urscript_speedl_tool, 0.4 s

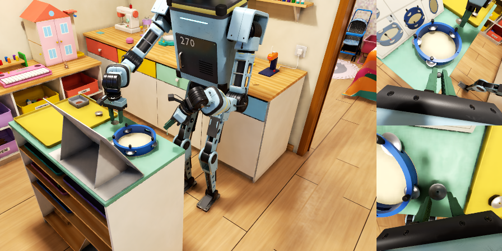R -338 775 1250, 0 100 -1, -93 0 37, 39. L -75 710 1105, -63 76 15, 24 1 97, 11. Base. Camera 1608, 1 54 84, 100 -3 0

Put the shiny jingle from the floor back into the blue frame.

speedl(in_tool([-0.118, -0.143, -0.021, 0.01, 0.00, 0.41]), a=5) # right
rq_move(171) # right
speedl(in_tool([0.000, 0.000, 0.000, 0.00, 0.00, 0.00]), a=5) # left
rq_move(255) # left
set_base([0.000, 0.000, 0.000])
